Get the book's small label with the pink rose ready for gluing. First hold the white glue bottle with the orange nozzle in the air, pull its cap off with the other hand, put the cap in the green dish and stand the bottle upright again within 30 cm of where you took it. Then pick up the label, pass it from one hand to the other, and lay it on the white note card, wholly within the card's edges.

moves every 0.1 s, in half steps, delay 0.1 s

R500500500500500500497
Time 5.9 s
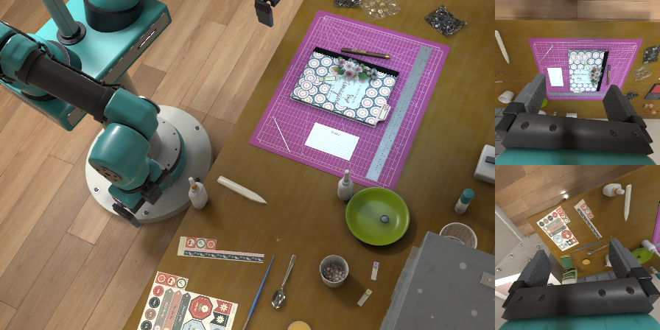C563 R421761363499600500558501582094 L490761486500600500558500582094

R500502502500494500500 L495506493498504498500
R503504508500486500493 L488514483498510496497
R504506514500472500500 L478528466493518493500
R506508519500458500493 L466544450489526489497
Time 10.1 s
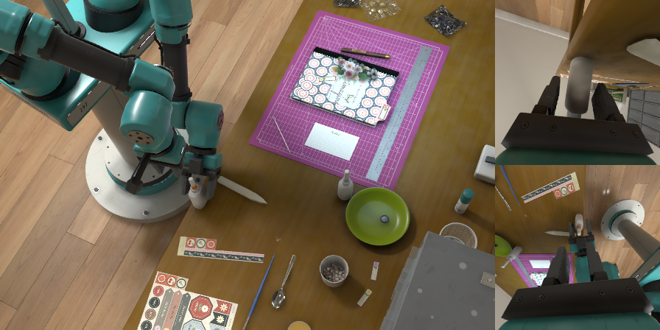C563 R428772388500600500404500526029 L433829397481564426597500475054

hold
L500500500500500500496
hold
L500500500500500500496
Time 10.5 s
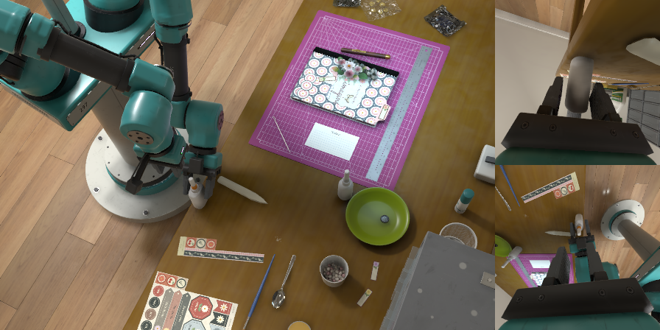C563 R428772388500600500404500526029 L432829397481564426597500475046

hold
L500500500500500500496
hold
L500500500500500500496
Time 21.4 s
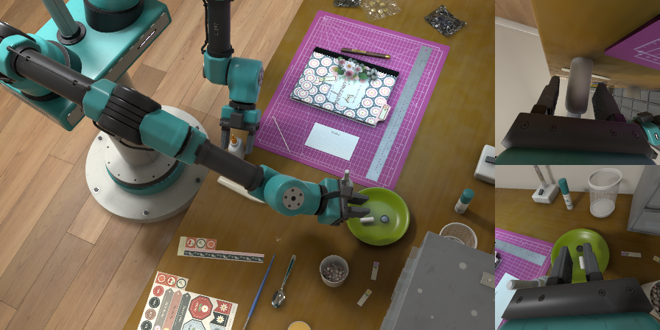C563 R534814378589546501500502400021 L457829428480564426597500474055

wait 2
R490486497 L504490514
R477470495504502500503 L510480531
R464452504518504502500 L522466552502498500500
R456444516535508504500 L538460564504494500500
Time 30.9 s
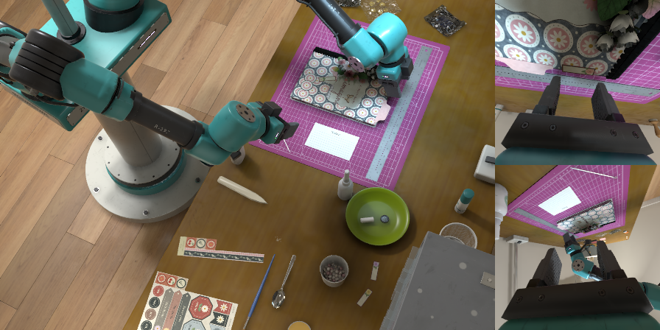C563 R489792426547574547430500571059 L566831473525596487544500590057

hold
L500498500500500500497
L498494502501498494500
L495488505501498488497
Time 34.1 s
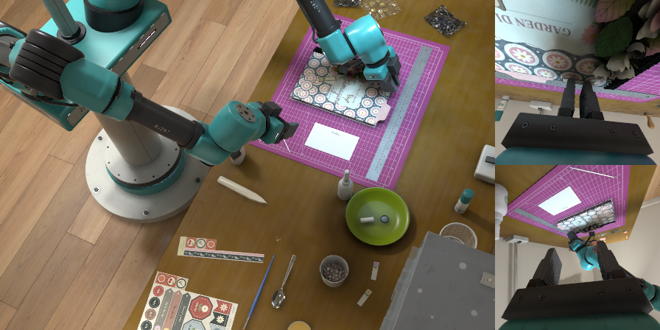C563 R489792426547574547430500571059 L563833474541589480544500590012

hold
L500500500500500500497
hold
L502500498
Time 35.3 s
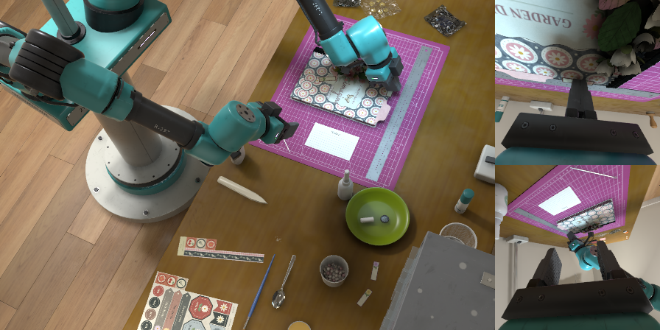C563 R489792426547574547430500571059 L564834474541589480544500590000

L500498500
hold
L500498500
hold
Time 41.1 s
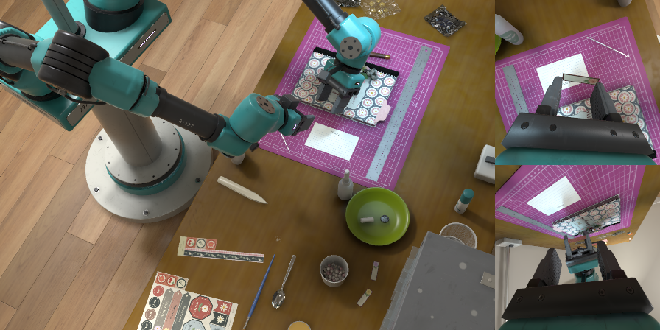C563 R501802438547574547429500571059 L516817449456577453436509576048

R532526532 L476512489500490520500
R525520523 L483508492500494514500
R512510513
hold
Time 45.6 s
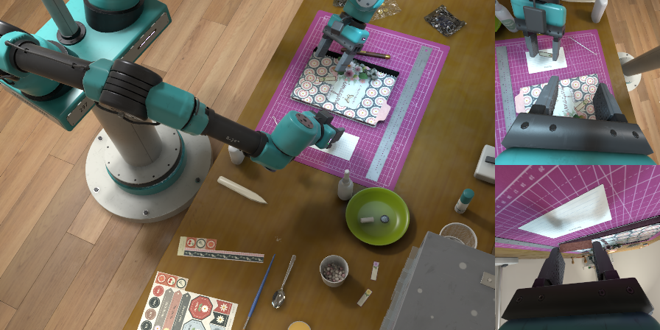C563 R520829439547574547429499571048 L519799473450570450430500571058

R506510497 L500500500
hold
hold
hold
R502510502
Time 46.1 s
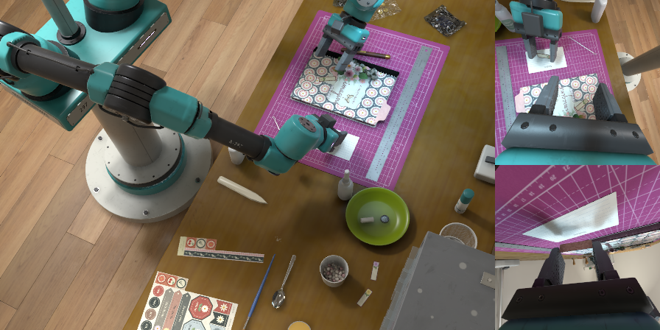C563 R521830439547574547429500571048 L519799473450570450430500571058

R504518503
R504520503
R504518501
R502514502
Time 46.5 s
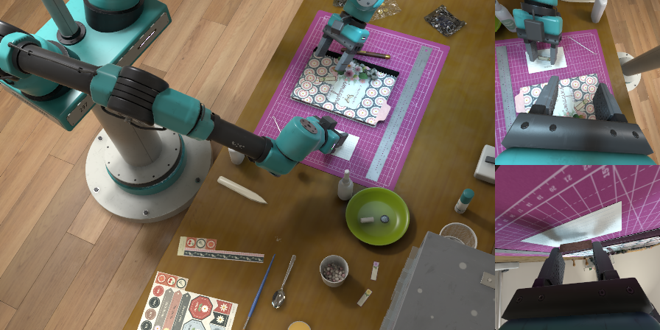C563 R522834440547574547429500571048 L519799473450570450430500571058

R500510502
hold
R500502500500500500510
hold
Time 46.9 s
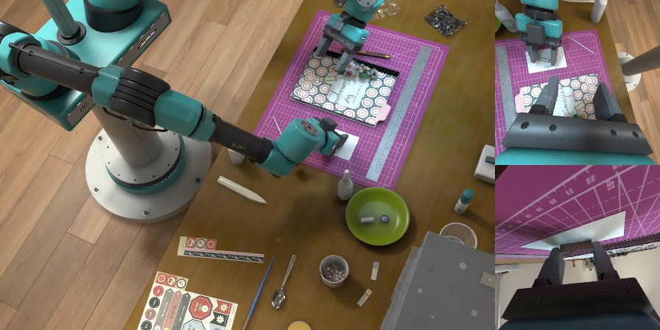C563 R522835440547574547429500571049 L519799473450570450430500571058

hold
hold
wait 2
R500486500
R498470498
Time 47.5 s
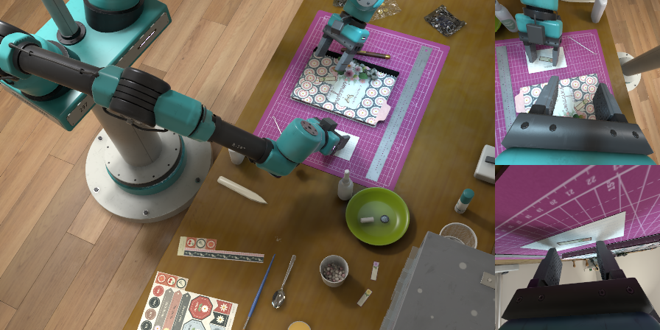C563 R522835440547574547429500571058 L519799473450570450430500571058

R493448493
R486432486
R481426480
R477430479
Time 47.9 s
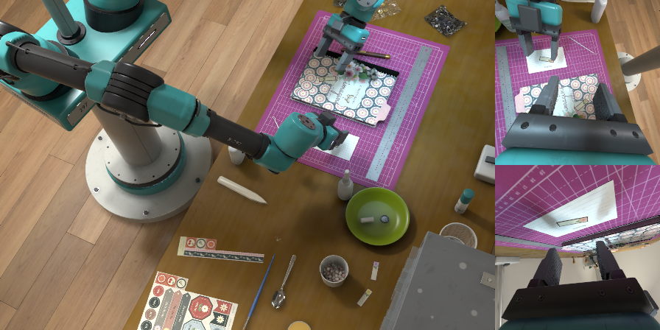C563 R520823438547574547430500571058 L519799473450570450430500571058

R482448482
R489468489
R496486497
hold
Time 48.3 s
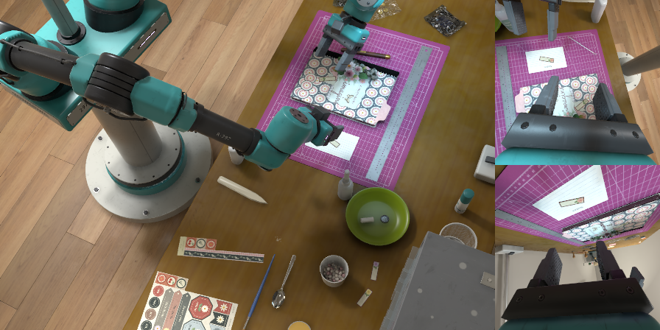C563 R516813435547574547430500571058 L519799473450570450430500571058

hold
hold
hold
hold
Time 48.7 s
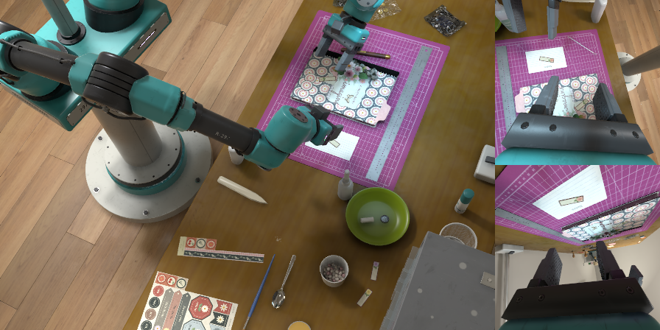C563 R516813435547574547429500571058 L519799473450570450430500571058

hold
hold
hold
hold
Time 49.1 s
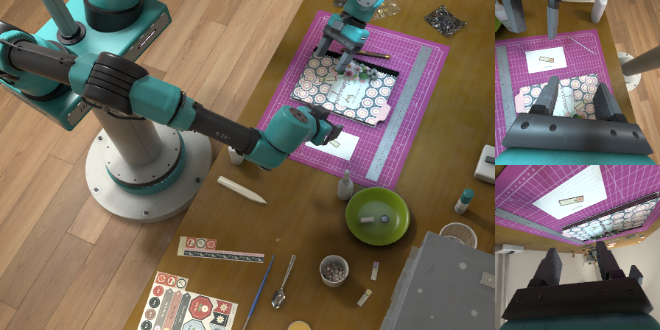C563 R516813435547574547429500571058 L519799473450570450430500571058

done
